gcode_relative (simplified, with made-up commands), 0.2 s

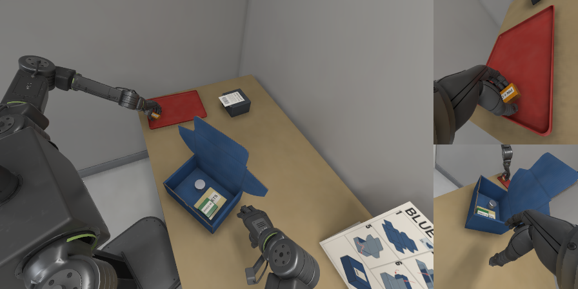R 402 -320 981, 2 7 -100, 35 94 7, 74, tips 13 -4 104, 18 83 106, 4 83 105, -11 83 102, -23 82 89. L 488 379 836, 0 0 -100, -94 -35 0, 42, tips 13 -12 104, 18 -67 105, 3 -67 105, -11 -68 102, -23 -69 92. Base. Camera 242 -348 1571, 40 42 -81, 75 -66 2

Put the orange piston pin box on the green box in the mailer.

T1 G91 G1 X0.0 Y0.0 Z0.0 A0.0 B0.0 C0.0 S73.8
T2 G91 G1 X0.0 Y0.0 Z0.0 A0.0 B0.0 C0.0 S33.7
T2 M100 (thumb) -0.1 -4.8 -0.2
T2 M100 (index) 0.0 3.4 -0.1
T2 M100 (middle) 0.0 4.8 0.2
T2 M100 (ring) 0.0 4.8 0.0
T2 M100 (little) 0.2 5.2 0.1
